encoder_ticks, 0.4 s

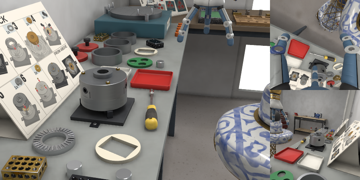R joints 33 -8 -7 124 -1 64 -130, 284 -196 191, 0 0 -100, 0 100 0, 142, tips 0 -82 147, 71 41 147, -71 41 147. Torso joints 451. Base. Camera 271 718 426, 22 -88 -42, -97 -25 0
2428,1957,1968,3453,2036,2782,570,142,0,-82,147,71,41,147,-71,41,147,451,0,0,2048

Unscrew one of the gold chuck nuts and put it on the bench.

2428,1957,1968,3454,2036,2781,569,142,0,-82,147,71,41,147,-71,41,147,451,15,-18,2056
